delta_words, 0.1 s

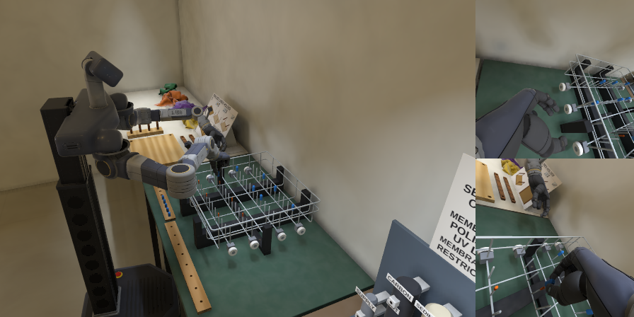R -87 795 1340, 3 100 7, 44 -8 89, 0, tips 15 35 124, 16 57 125, 6 45 63, -10 43 56, -22 42 51. L -106 815 1619, 4 47 -88, -86 -43 -27, 46, tips 14 -16 124, 23 -77 125, 6 -78 125, -10 -40 66, -22 -39 59. Base. Camera 986, 0 48 88, 100 0 0

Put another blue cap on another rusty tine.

R right 6 down 6 near 1 cw 1 close 1t501510497i501491497m500500500r500500500l500500500 L right 0 close 1t500500500i500500500m500500500r500500500l500500500
